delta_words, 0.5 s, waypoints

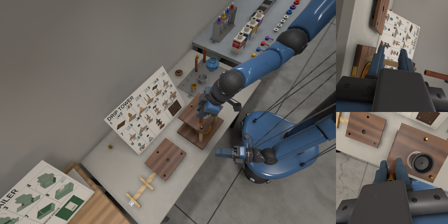R 53 672 374, -39 92 6, 16 0 99, 18. L 132 887 266, -98 13 16, -13 -99 2, 30. Base. Camera 988, -11 86 49, 99 12 0

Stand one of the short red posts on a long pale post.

R right 4 down 16 near 8 tipaway 0 close 18 L right 0 B500500500
